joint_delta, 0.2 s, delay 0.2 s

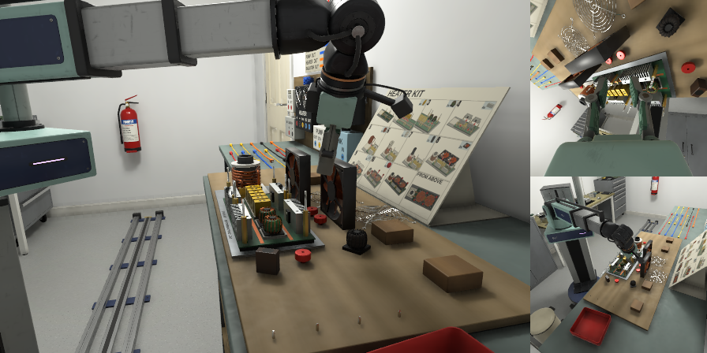R joints -30 92 105 105 27 -98 11, 558 408 157, -32 33 -89, 29 -86 -42, 37. Torso joints 699. Base. Camera 829 -141 276, -58 78 -24, 81 59 -3

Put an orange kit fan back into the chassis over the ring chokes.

R536468536536624458987500 B500500500
